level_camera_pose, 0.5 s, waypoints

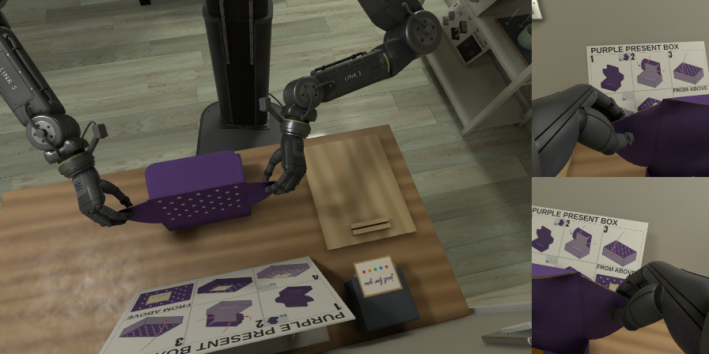R -269 657 220, 59 80 -13, 3 -19 -98, 7, tips 13 31 103, 18 50 105, 3 51 105, -11 52 102, -23 54 92. L 21 655 282, -55 74 -39, -39 19 90, 11, tips 13 -28 104, 18 -51 105, 4 -52 105, -11 -51 102, -23 -54 92. Base. Camera 1636, 2 91 41, 100 -2 0
R433664305559580487503481402007t500500500i500500500m500500500r500500500l500500500 L505664320445574461461519590011t500500500i500500500m500500500r500500500l500500500 B500500500

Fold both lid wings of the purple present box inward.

R433664307557580480492481402000t500503502i500495501m500494501r500492500l500494500 L505664322449573455451518585003t500496500i500504500m500504500r500506500l500506499
